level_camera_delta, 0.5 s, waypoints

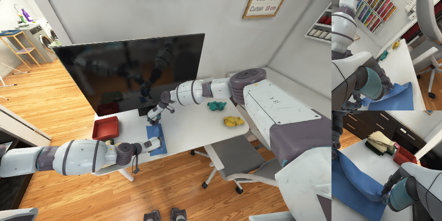R -86 726 525, 0 100 0, -96 0 -27, 0, tips 24 54 151, 32 71 155, 5 65 152. L -49 714 326, 24 89 37, -81 40 -43, 0, tips 17 -52 152, 30 -61 154, 6 -67 153. Base. Head -5 48. Camera 1073, 0 74 67, 100 0 0

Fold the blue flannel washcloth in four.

R480520496500500500500t501526487i497477490m501494497 L472520494504500485500t508467485i498524489m501509495 B500500500
